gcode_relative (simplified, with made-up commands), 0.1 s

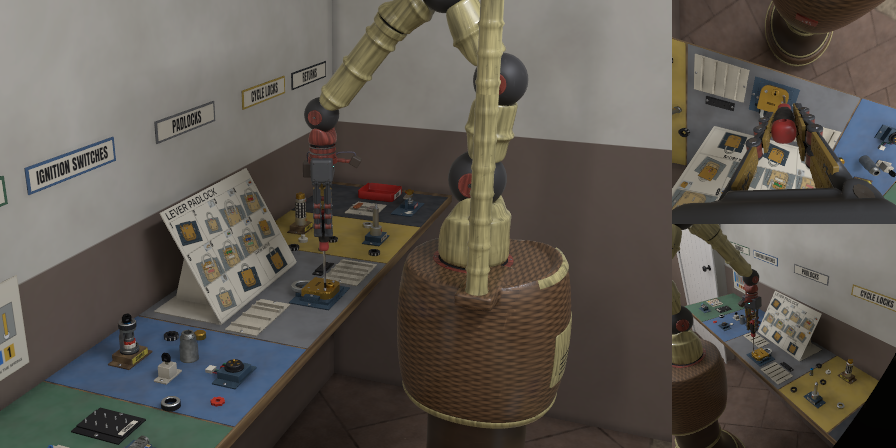R 409 6 205, -1 0 -100, -36 93 0, 31. Base. Camera -412 1736 892, 39 -86 -34, -91 -41 0

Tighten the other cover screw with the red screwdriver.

G91 G1 X0.1 Y0.3 Z0.3 A0.1 B-0.2 C11.6 S21.6
